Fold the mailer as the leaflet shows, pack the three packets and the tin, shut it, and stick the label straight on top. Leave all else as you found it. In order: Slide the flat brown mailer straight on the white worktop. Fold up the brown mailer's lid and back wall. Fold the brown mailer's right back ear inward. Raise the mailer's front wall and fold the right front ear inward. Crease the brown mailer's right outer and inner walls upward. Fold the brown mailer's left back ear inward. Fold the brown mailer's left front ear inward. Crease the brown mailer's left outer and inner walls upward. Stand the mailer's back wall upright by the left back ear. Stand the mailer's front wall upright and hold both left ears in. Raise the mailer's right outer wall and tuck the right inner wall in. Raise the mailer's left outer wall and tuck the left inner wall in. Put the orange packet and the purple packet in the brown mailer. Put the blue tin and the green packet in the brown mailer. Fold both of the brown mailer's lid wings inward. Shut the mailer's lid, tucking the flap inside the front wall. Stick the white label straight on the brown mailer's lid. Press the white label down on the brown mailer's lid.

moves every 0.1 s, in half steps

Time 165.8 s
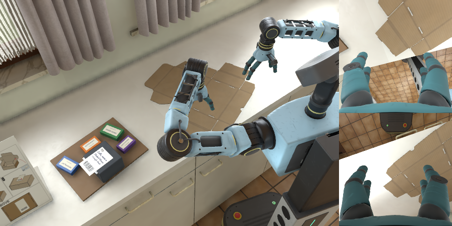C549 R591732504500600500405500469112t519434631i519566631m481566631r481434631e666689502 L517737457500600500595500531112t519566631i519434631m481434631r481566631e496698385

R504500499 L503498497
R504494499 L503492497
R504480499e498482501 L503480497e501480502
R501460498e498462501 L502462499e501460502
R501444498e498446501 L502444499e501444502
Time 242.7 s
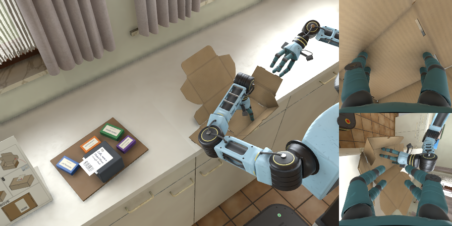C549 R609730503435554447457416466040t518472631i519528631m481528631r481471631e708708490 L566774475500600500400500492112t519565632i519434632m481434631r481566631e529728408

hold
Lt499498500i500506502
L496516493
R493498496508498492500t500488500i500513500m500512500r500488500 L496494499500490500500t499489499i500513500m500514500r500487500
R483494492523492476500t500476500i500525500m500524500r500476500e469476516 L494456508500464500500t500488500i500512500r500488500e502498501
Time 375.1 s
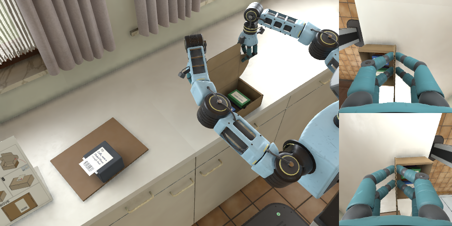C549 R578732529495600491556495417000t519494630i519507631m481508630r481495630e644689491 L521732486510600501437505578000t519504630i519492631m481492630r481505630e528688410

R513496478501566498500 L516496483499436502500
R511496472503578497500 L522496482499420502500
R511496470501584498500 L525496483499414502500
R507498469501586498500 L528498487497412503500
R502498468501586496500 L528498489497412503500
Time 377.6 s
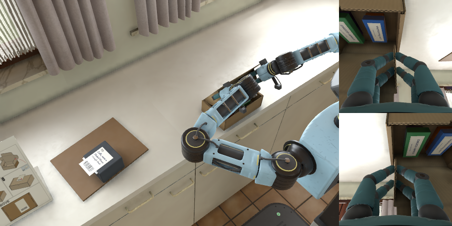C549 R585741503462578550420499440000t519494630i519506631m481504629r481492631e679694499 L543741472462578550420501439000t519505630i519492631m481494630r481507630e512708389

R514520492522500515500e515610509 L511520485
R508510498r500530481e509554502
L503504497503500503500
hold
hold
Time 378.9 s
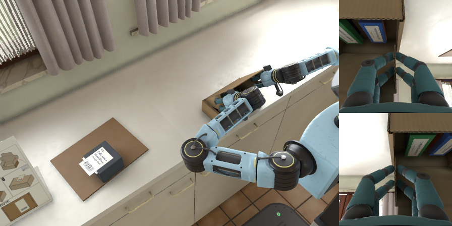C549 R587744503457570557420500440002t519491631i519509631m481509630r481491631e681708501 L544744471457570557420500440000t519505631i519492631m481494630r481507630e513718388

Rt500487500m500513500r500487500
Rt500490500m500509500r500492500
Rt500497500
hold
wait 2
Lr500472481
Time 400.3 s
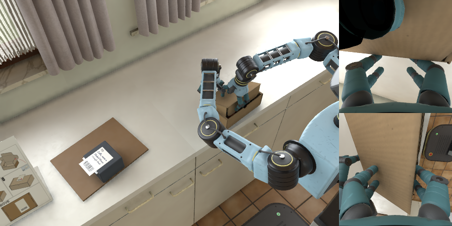C549 R559751481487598515559520421071t518456631i519543631m481544631r481454630e641690490 L538761506510595530421526444054t518534631i519465631m481465631r481534631e531722414

R506506490499498496500m500493500 Li500501500
R510508483496498493500i500498500r500509502 L501498498492494500500
R513514478491496488500t500503500i500499500 L501498498492492500500t500501501
R513520478483496484500
R511522480481496482500t500505500r500509501 L501474504
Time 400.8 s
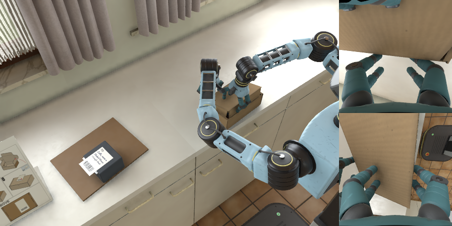C549 R561753479491599511559514421071t518456631i519543631m481543631r481457632e641691490 L537762506510595529422526443054t518535631i519465631m481465631r481534631e531722414

R509522485481496484500r500509500 L495436512
R508522490486498487500m500495499 L488410493493496506500
R506520490489498490500t501500500m500497499 L486410452491498513500
R506518490t500498500m500499499 L485420411487498520500
Rm500504500r500505500 L485430386485498522500
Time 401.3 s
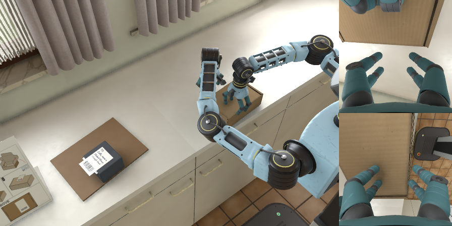C549 R562756477498600502561503421067t519459631i519543631m481537631r481460631e638694489 L535747501505597524422519440054t518536632i519465631m481465631r481534631e529715414

Rm500505500r500504500 L484434376483500523500
R503508495497500495500 L484438374481500523500e448466437
Rr500505500 L487450394484500519500e457456445
R501508498 L491468432489500513500
R501508498497498497500 L495486466
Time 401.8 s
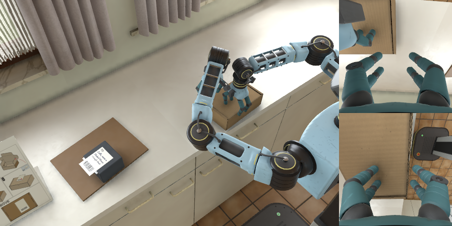C549 R562756476498600502560502420069t519457631i519543631m481542631r481458631e638695489 L532736479490598516421502439054t518536632i519465631m481465631r481534631e519709402

hold
Rr500504501 L501500496
Rt500500501
R503506497t500506501i500495500m500494501r500508501 L501500496500504500500t500494500i500506500m500506501r500494500
R503490497t500505500r500506500e497492497 L497498490506526509500t500488500i500512500m500512501r500488500e486488477
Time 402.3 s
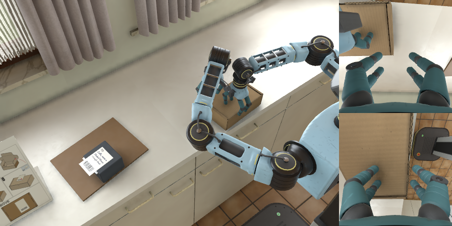C549 R562756477498600502561503421068t519458631i519542631m481541631r481459631e638695489 L532735477489598514420500440052t518535632i519466631m481466631r481534631e518708401

R508470498i500495500r500505500 L494498483513554517500t500488500i500512500r500488500e473490453
R521436503t500505500i500495500m500495500r500505500 L492496475519574526500t500497499i500502499m500502499r500498499e466496434
R542410510498504501500t500505500i500495500m500495500r500505500 L492496471522584527500t500492497i500511497m500511497r500489497e466504424
R572414516499528504500t500505500i500495500m500495500r500505500 L494496470522588529500t500496500i500505500m500505500r500496500
R596432520499554511500t500505500i500495500m500495500r500505500 L493496473522588529500t500492498i500511497m500511497r500489497
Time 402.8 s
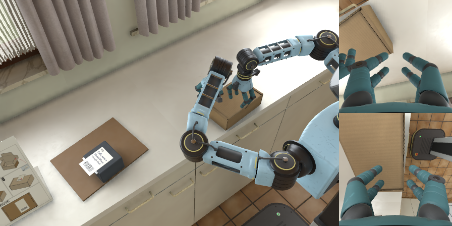C549 R567745478498600501558502418052t519466631i519535631m481533631r481466631e644688491 L530735474485593533402491482025t518521630i519480630m481479630r481520630e512708388

R611450523498576515500t500505500i500495500m500495500r500505500 L493496475522588529500t500487496i500519493m500520493r500480493
R617458521496584517500t500505500i500495500m500494500r500505500 L491496473523588531500t500497499i500505499m500505499r500495499
R621460520497588519500t500505500i500495500m500494500r500505500 L489496474523588531500t500504502i500494503m500494503r500506503
R620460518497590519500t500505500i500495500m500494500r500505500 L489496472523588531500
R620462518498590517500t500505500i500495500m500494500r500506500 L489498472522588529500
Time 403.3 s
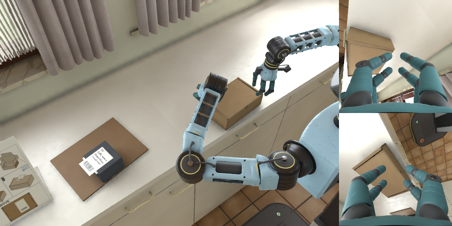C549 R590736483486599504505505400038t519473631i519528631m481525632r481473631e673684497 L528734469494584554413468538019t518518630i519484630m481484630r481516630e508711370

R619462519496590517500t500505500i500494500m500494500r500506500 L487496472522588529500r500504501
R619462519496590517500t500505500i500494500m500494500r500506500 L487498474522588529500
R612464518498586517500t500505500i500494500m500494500r500506500 L485496475523588531500
R582474512499562511500t500505500i500494500m500494500r500506500 L485496475525588531500
R547486506t500505500i500494500m500494500r500506500 L485496475525588531500
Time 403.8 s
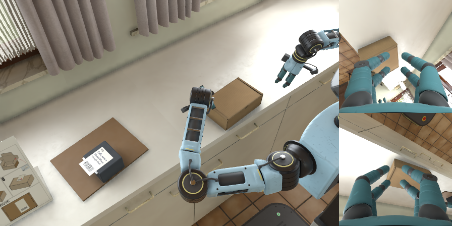C549 R612728486478597514448501414023t519481631i519520631m481517632r481481631e698686493 L525733464515575564459446573023t518520631i519480631m481480631r481520631e509712356

Rt500505500i500494500m500494500r500506500 L485496475525590531500
Rt500505500i500494500m500494500r500506500 L484498477524590529500
R502500499500502500500t500505500i500494500m500494500r500506500 L486496477524590529500
Rt500505500i500494500m500494500r500506500 L488496478524590529500
Rt500505500i500494500m500494500r500506500 L490494478525588531500
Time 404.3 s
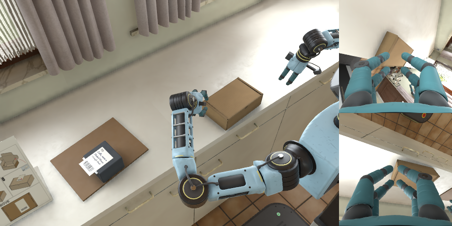C549 R614728487478597515443500418007t519489631i519511631m481509632r481490631e700686492 L522733460540570559518431570023t518520631i519480631m481480631r481520631e509714354

Rt500505500i500494500r500506500 L491496480522584529500
Rt500505500i500494500 L494496485516562521500
Rt500504498i500493497m500492496r500507496
Rt500512494i500482490m500480489r500520489
Rt500514493i500479488m500478487r500523488
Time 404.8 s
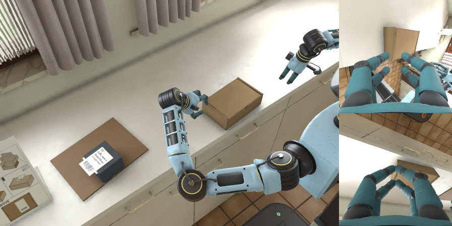C549 R614728487478596515443500418000t519494631i519505631m481505631r481494631e700686492 L521732457552571548551429549023t518520631i519480631m481480631r481520631e509716359

Rt500507497i500490495m500488494r500512495
Rt500502500i500496499m500495498r500505498
Rt500502499i500497498
Rt500502499m500495497r500505497
L500500500
Rt500502499m500495497
Rr500505498
hold
Rr500504498
Rt500502499m500495498
hold
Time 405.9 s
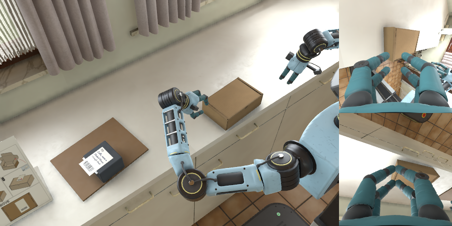C549 R614728487478596515443500418000t519493631i519506631m481506631r481494631e700686492 L521732457552571548552429549023t518520631i519480631m481480631r481520631e509716359

B500502500
Rm500496498 B501507500
B502513500
L497500497 B503521500
Rr500504498 L495500497502500499500 B504528500
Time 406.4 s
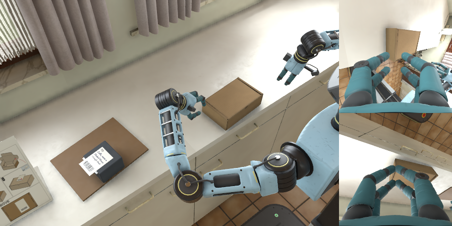C549 R610728485478596515443500418000t519493631i519506631m481506631r481494631e696686489 L517732455551571548552430549023t518520631i519480631m481480631r481520631e504716357

Rt500501499i500497498 L495500495 B504535500
R497498495 B505541501
B506546501
B507551500
B507555500
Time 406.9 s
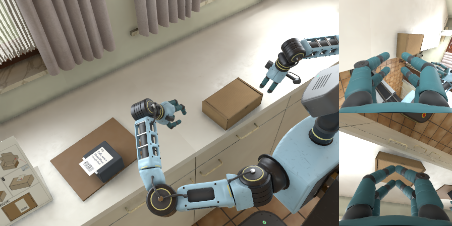C549 R588728474478596515443500418000t519493630i519506630m481506631r481494631e674686479 L495732444551571548552429548023t518520631i519480631m481480631r481520631e483716346

B508559500
B508562500
Rr500503498 B508565500
Ri500496499 B508566501
Rt500502499 B509567501
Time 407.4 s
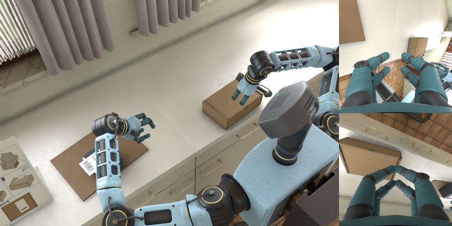C549 R557728458478596515443500418000t519493630i519506630m481506631r481493630e643686463 L464732428552571549551429548023t518520631i519480631m481480631r481520631e452716330

Rm500497498 B509566501
L502500499 B509565500
B508564500
B508561500
B507558501
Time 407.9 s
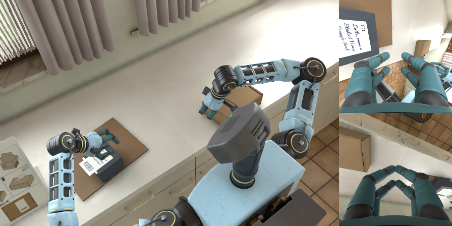C549 R525728441478597515443500418000t519493630i519506630m481506630r481493630e611686446 L432732411552570549551429548023t518520631i519480631m481480631r481520631e420716313

B507554501
B506549500
B506544500
B505538500
B504531500
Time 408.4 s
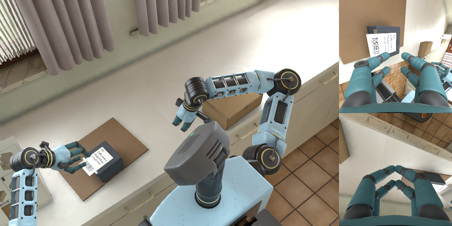C549 R501728429478597515443500418000t519493630i519506630m481506630r481493630e588686434 L408732399552570549551429548023t518520631i519480631m481480631r481520631e397716301

B503525500
B502518500
B502511500
hold
hold
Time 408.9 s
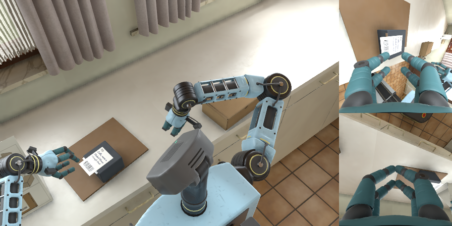C549 R493728425478596515443500418000t519493630i519506630m481506630r481493630e580686430 L401732395552570549551429548023t518520631i519480631m481480631r481520631e389716297

hold
hold
hold
hold
hold
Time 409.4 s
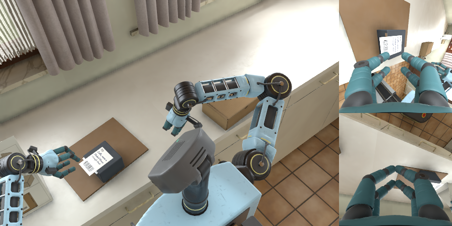C549 R494728425478596515443500418000t519493630i519506630m481506630r481493630e580686431 L401732395551571549551429548023t518520631i519480631m481480631r481520631e389716297

hold
L502504499502500499500
L501534502508500492500
Ri500497499 L497568505514502484500
L496590507519502478500
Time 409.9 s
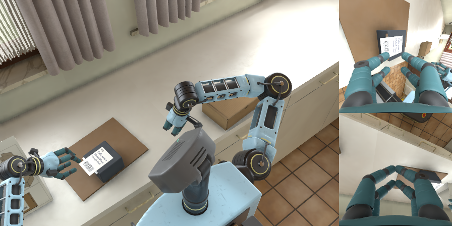C549 R494728425478596515443500418000t519493630i519506630m481506630r481493630e580686431 L401737396554567551549426546023t518520631i519480631m481480631r481520631e390718295

L496596509523500477500
L500586508521500478500
L506572509518500483500
L516550512512500489500
L525530518
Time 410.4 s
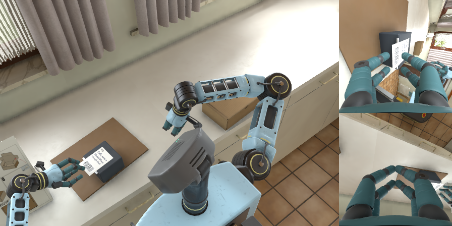C549 R494728425478596515443500418000t519493630i519506631m481506630r481493630e580686431 L401753398563551558538414535023t518520631i519480631m481480631r481520631e392726294

L526514522
L526506520
hold
hold
hold
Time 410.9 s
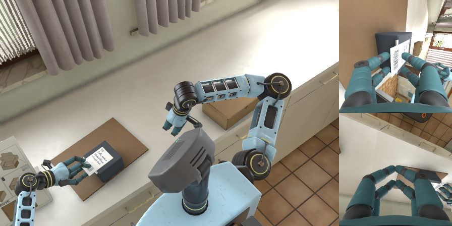C549 R494728425478596515443500418000t519493630i519506631m481506630r481493630e580686431 L405755402563550559537414534023t518520631i519480631m481480631r481520631e392727296

hold
Lt500495500i500505500m500506500r500494500
hold
Lt500495500i500505500m500506500
Lt500495500i500505500m500506500r500494500
Lt500495500i500505500m500506500r500494500
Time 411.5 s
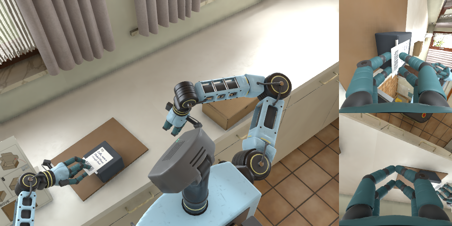C549 R494728425478596515443500418000t519493630i519506631m481506630r481493630e580686431 L405755402563550559537414534012t518514631i519485631m481486631r481514631e392727296

Lt500495500i500505500m500506500r500494500
Lt500495500i500505500m500506500r500494500
Lt500495500i500505500m500506500r500494500
L502496499t500495500i500505500
L502486499t500499500i500502500m500503499r500497499
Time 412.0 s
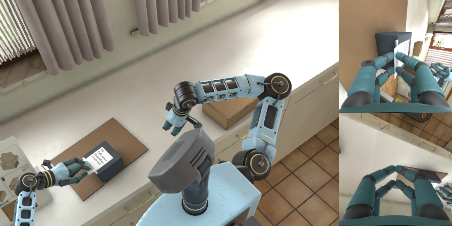C549 R494728425478596515443500418000t519493630i519506631m481506630r481493630e580686431 L405755401563550559537414534000t518507631i519492631m481493632r481508632e392727296

R497500503 L502470499t500495497i500508496m500510495r500490495
R465498524502492506500 L496440493t500491495i500515492m500517491r500484491
R428498548504482509500 L488416485500498500500t500488494i500518490m500521488r500480489
R401496565505476513500 L488412487502490499500m500519489
R387496575508474514500 L499422498502480499500t500490495m500519489r500482490
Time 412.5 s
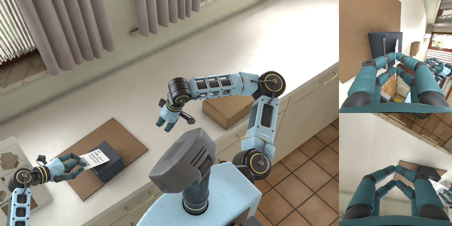C549 R485727431474596514450499414000t519493630i519506631m481506630r481493630e574686433 L404743400562550560537414535000t518505630i519494630m481495631r481506631e391724294

R384496578508472516500 L516446514500464500500
R384496580508472516500e419502515 L532464529500452500500
R384496580508472516500e416504511 L543478536500444500500
R384496580509474518500 L548484541502440499500
R384496580509474518500 L548486543502438499500
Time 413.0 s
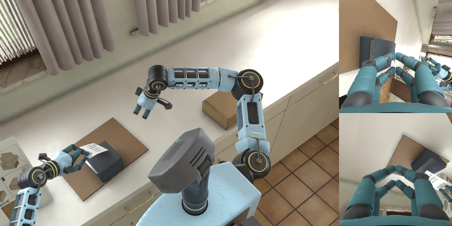C549 R461727447463592512467499406000t519493630i519506631m481506630r481493630e557686436 L408736406540552576524414546000t518505630i519494630m481495631r481506631e391719289

R389498574509474518500i500496499 L550486543504440499500
R421500554 L551484545504440499500
R456500530504490509500 L551482547504440499500
Ri500496498 L549482547504438501500
L549482547504436501500e503528615
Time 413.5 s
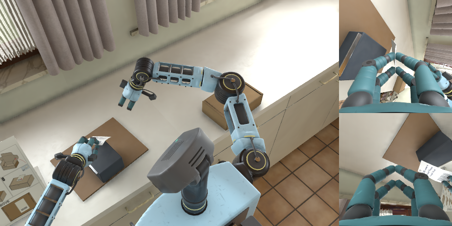C549 R445727458455589509479500402000t519493630i519506631m481506630r481493630e545689436 L417735416506552585504415552000t518505630i519494630m481495631r481506631e390720297

L548480550504434501500e510528634
L548480550504434501500
L548482550504436501500
L547484548502436501500
L549486547502436501500e564484659
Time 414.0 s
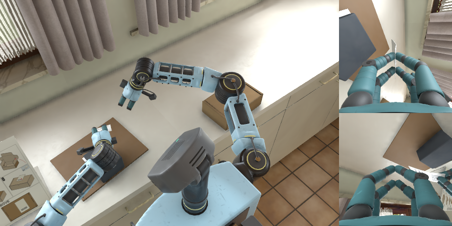C549 R445727458454588510479500402000t519493630i519506630m481506630r481493630e545689436 L425732426469551580481414547000t518505630i519494630m481495631r481506631e395725326

L548486543501438502500e566460644
L537488530501454502500e554458604
L521492515
Ri500497499
hold
